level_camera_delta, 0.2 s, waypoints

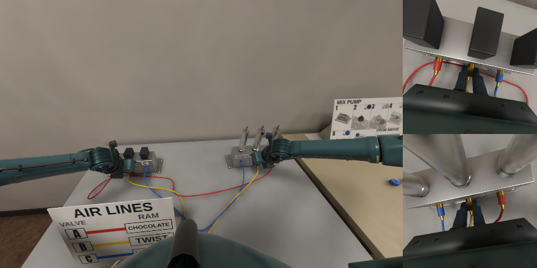R 269 519 418, -3 89 45, 100 -1 9, 13. L -329 520 370, -4 90 43, 100 1 8, 13. Base. Camera 578, 0 63 77, 100 0 0

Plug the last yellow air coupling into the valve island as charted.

R500500498500499500517 L500500498501500500517 B499500500
